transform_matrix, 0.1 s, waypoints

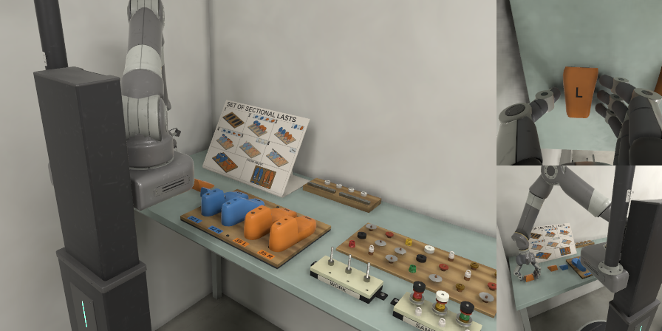R 416 409 27, 0 -1 -100, 3 -100 1, 68, tips 0 -47 176, 30 44 178, 0 44 178, -30 44 178. Base. Camera -545 -892 709, 69 61 -38, 66 -75 1
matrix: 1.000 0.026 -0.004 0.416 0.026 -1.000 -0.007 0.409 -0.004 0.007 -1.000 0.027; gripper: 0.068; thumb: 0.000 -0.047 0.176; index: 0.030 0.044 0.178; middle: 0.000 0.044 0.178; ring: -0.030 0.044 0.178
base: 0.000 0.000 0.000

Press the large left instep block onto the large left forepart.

matrix: 1.000 0.017 -0.001 0.416 0.017 -1.000 -0.004 0.409 -0.001 0.003 -1.000 0.021; gripper: 0.054; thumb: 0.000 -0.041 0.176; index: 0.030 0.036 0.178; middle: 0.000 0.036 0.178; ring: -0.030 0.036 0.178
